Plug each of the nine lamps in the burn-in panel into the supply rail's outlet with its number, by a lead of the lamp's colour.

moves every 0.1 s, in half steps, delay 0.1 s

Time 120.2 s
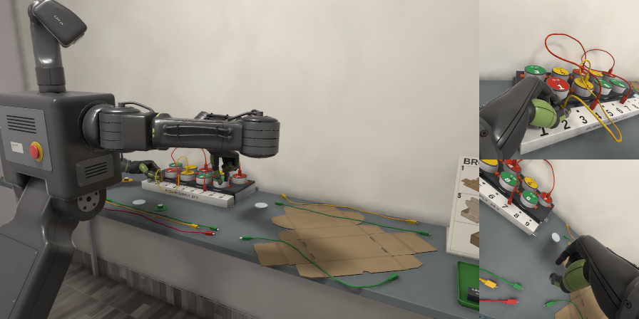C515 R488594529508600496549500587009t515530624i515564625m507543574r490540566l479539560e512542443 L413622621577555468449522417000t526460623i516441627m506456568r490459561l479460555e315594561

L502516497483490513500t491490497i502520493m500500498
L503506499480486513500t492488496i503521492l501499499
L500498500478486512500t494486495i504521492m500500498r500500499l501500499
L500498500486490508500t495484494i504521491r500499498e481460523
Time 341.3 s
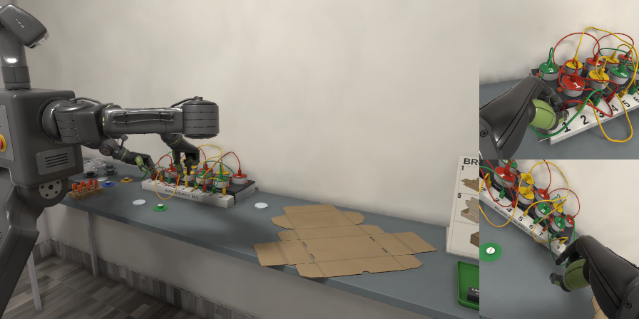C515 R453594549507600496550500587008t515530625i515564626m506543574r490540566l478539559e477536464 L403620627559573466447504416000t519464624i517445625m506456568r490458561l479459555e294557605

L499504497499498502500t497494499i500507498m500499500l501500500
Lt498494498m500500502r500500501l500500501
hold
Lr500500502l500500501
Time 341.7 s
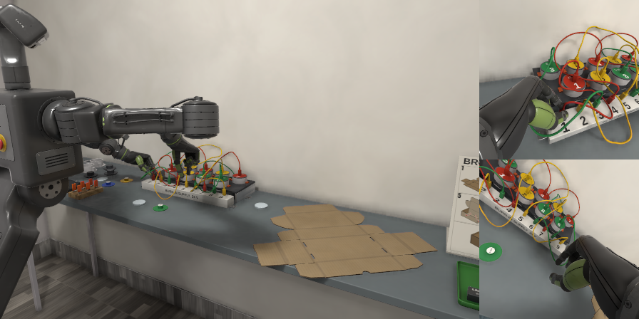C515 R453594549507600496550500587008t515530625i515564626m506543574r490540566l478539559e477536463 L403619627559573466448503415000t517464624i516445626m506456567r490459559l479460554e294557605

L498504496t499497499i501503498m500500502r500500502l500500502
L499500497t498502500i500496499m500500502r500502503l501502503
Lt498505500i499492499m500500502r500502504l500501504
L498498499t498506500i499492500m500500502l501501503
L492492502t499506501m500500502l500500502
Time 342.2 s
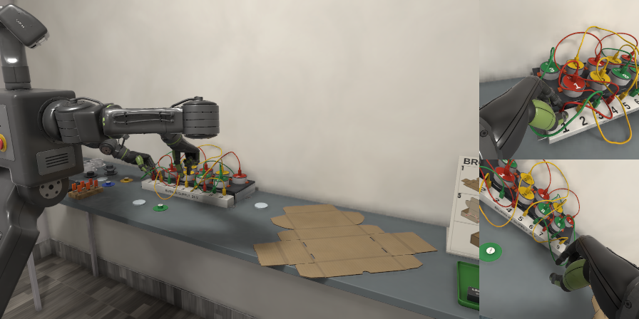C515 R453594549507600496550500587008t515530625i515564626m506543574r490540566l478539559e477536463 L403619627559573466448502415002t516466624i516442625m506456570r490460563l479461558e294557605

L482480505t499502501m500500502r500499501
L476466504m500500502
L469450500m500500502
L459436493
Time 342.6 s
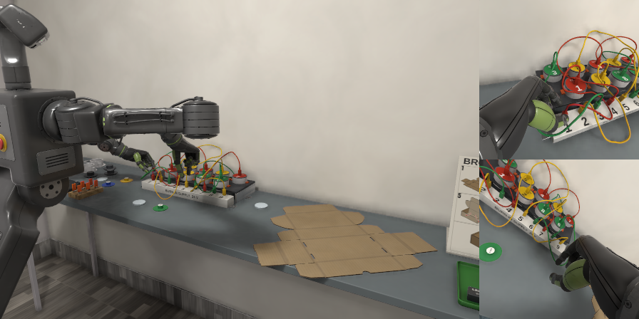C515 R453594549507600496550500587008t515530625i515564626m506543574r490540566l478539559e477536463 L400614628559573466448502415009t515471625i515436625m507456573r490460566l479461559e291553605

L453426489
Re500494500 L449422487e448424489
L448426489t501500499
L450434493
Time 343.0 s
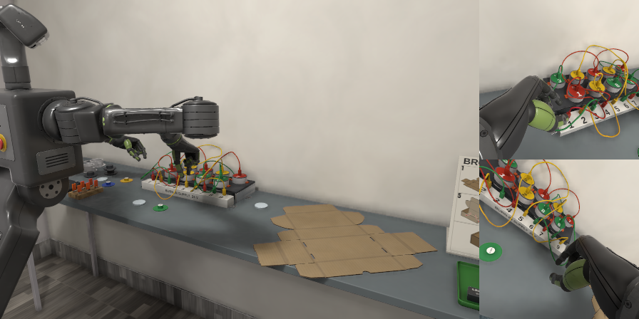C515 R453594549507600496550500587008t515530625i515564626m506543574r490540566l478539559e477536463 L390599627559573467448503414009t515470625i515436625m507456574r490460566l479461559e280540604

L455446493
L465458495
L475472494
L489488495
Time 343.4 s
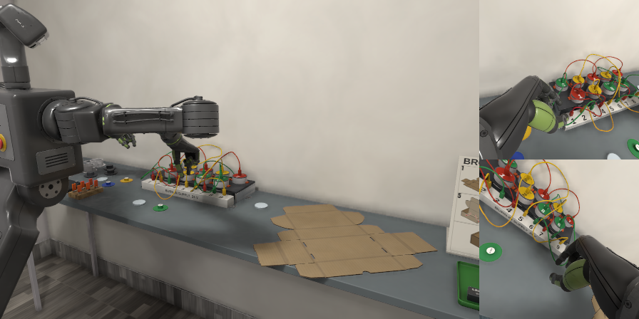C515 R453594549507600496550500587008t515530625i515564626m506543574r490540566l478539559e477536463 L381586626559573466448503414009t515470624i515436625m507456574r490460566l479461559e270532599

L497498498
hold
L501502498501500498500
hold
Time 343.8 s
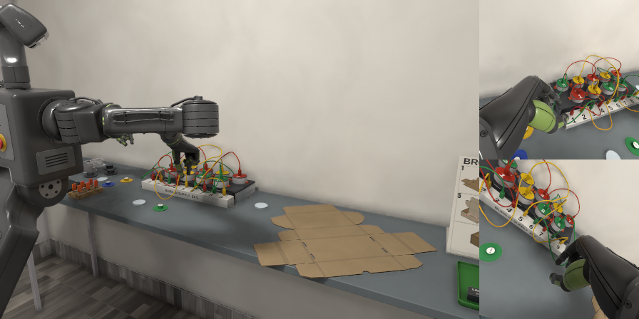C515 R453594549507600496550500587008t515530625i515564626m506543574r490540566l478539559e477536464 L379584626559573466448502415009t515470624i515436625m507456574r490460566l479461559e268531598

hold
hold
hold
hold
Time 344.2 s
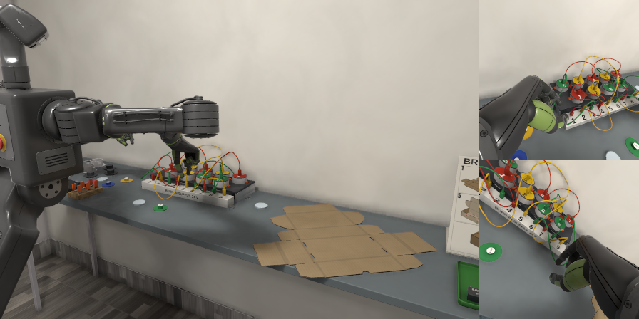C515 R453594549507600496550500587008t515530625i515564626m506543574r490540566l478539559e477536464 L379584626559573466448503415009t515470624i515436625m507456574r490460566l479461559e268531598

hold
hold
hold
hold
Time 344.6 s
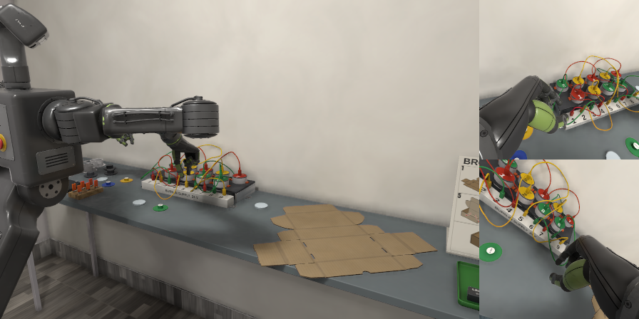C515 R453594549507600496550500587008t515530625i515564626m506543574r490540566l478539559e477536464 L379584626559573466448503415009t515470624i515436625m507456574r490460566l479461559e268531598

done
